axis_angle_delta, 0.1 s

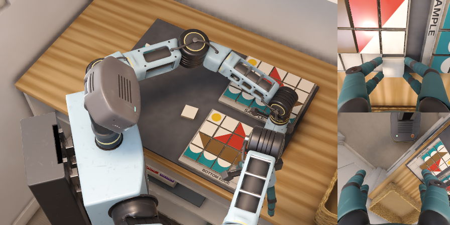R 372 -175 335, 0 0 -100, 0 100 0, 112, tips 19 -66 131, 19 66 131, -19 66 131, -19 -66 131. L 558 90 53, 0 0 -100, 71 70 0, 41, tips 18 28 131, 19 -30 131, -19 -29 131, -19 28 131. Base. Camera 76 -668 1509, 10 54 -83, 97 -24 -4

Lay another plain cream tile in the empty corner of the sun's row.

right position: 0.0 0.0 0.0; rotation: -0.31 -0.95 -0.03 0.1
left position: 0.0 0.0 -0.2; rotation: 0.04 0.09 -0.99 0.2; gripper: 2.7; thumb: 0.0 -1.2 -0.3; index: 0.0 1.9 -0.5; middle: 0.0 2.0 -0.5; ring: 0.0 -1.9 -0.5
base: 0.0 0.0 0.0
